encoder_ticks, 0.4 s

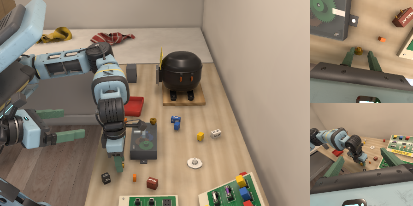R joints 103 55 -38 143 66 -63 -139, 444 -110 280, 66 69 -29, 73 -69 3, 110. L joints 131 15 -99 90 -84 82 83, 525 27 30, 5 0 -100, 15 -99 0, 40. Torso joints 339. Base. Camera 761 -724 742, -13 84 -53, 99 15 -1
3217,2672,1619,3679,2803,1330,463,110,3541,2221,916,3076,1096,2986,2991,40,339,0,0,2048

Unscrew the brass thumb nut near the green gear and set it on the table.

3217,2672,1619,3679,2803,1329,463,110,3603,2216,842,3269,845,2953,3224,40,339,0,0,2048
